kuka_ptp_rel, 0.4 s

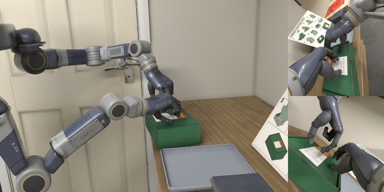R joints -28 23 9 97 8 -44 -10, 596 26 918, 57 28 -77, 69 34 63, 18, tips 15 29 124, 23 62 125, 6 63 125, -10 40 66, -21 39 59. L joints 40 86 -82 83 92 -61 -16, 559 102 934, 3 2 -100, -55 84 0, 31, tips 15 -24 124, 24 -70 125, 6 -70 126, -10 -40 66, -21 -39 60. Torso joints 505. Base. Camera 472 -860 1247, 3 96 -27, 100 -5 -6

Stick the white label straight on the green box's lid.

R: PTP_REL {A1 0.42, A2 3.34, A3 -0.08, A4 2.36, A5 -0.65, A6 -5.61, A7 0.50}
R: GRIP(46.9)
R: SET_thumb({thumb_x 0.1, thumb_y 3.4, thumb_z 0.6})
L: PTP_REL {A1 5.77, A2 2.09, A3 6.21, A4 -2.12, A5 6.28, A6 -5.62, A7 -6.47}
L: GRIP(31.0)
SET_torso({t1 -1.4})
